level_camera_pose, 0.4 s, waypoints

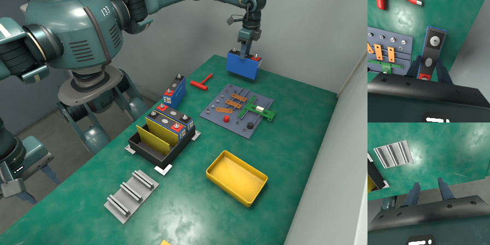R -334 434 211, 0 100 0, -59 0 -81, 46. L 252 492 858, -1 100 1, 59 0 80, 39. Base. Camera 1425, -3 73 68, 100 4 0
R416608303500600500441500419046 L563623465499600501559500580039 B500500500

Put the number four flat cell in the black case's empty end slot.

L550608450500600500560500580029
